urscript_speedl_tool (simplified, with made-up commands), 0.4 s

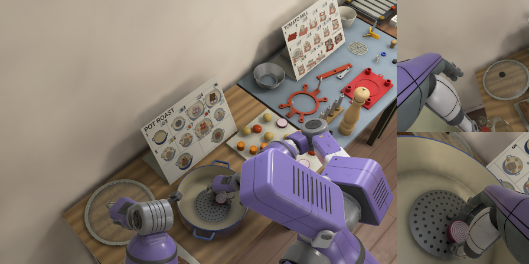R 67 1425 722, 0 100 0, -92 0 39, 39, tips 15 17 124, 24 71 125, 6 72 125, -10 42 56. L -182 1029 452, 0 100 0, 81 0 -59, 96, tips 15 12 123, 23 -106 124, 6 -106 125, -10 -40 67. Base. Camera 2196, -1 81 58, 100 1 0

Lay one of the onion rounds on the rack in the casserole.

right: speedl(in_tool([0.000, 0.001, 0.009, 0.00, 0.00, 0.00]), a=5)
right: rq_move(190)
right: set_thumb([-0.002, -0.008, 0.002])
right: set_index([0.000, 0.003, 0.001])
right: set_middle([0.000, 0.003, 0.001])
right: set_ring([0.000, 0.000, 0.000])
left: speedl(in_tool([0.000, 0.000, 0.000, 0.00, 0.00, 0.00]), a=5)
left: rq_move(0)
left: set_thumb([0.000, 0.000, 0.000])
left: set_index([0.000, 0.000, 0.000])
left: set_middle([0.000, 0.000, 0.000])
left: set_ring([0.000, 0.000, 0.000])
set_base([0.000, 0.000, 0.000])
